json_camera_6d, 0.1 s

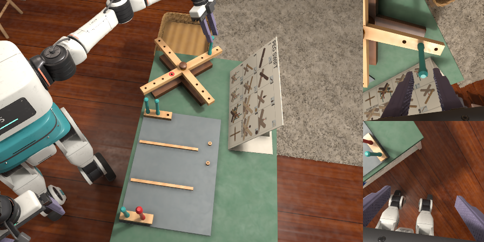R -391 286 795, -2 47 88, -78 55 -31, 128. L 136 -374 1297, 35 63 70, 51 -75 42, 39. Base. Camera 1172, 2 -47 -88
{"right": {"position": [-0.391, 0.286, 0.795], "rotation": [0.630, 0.691, -0.354, -0.776, 0.547, -0.313], "gripper": 0.128}, "left": {"position": [0.136, -0.374, 1.297], "rotation": [-0.787, -0.206, 0.581, 0.507, -0.753, 0.420], "gripper": 0.039}, "base": [0.000, 0.000, 0.000]}

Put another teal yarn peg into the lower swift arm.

{"right": {"position": [-0.391, 0.286, 0.795], "rotation": [0.630, 0.691, -0.354, -0.776, 0.547, -0.313], "gripper": 0.128}, "left": {"position": [0.131, -0.384, 1.263], "rotation": [-0.774, -0.228, 0.591, 0.533, -0.738, 0.413], "gripper": 0.039}, "base": [0.000, 0.000, 0.000]}
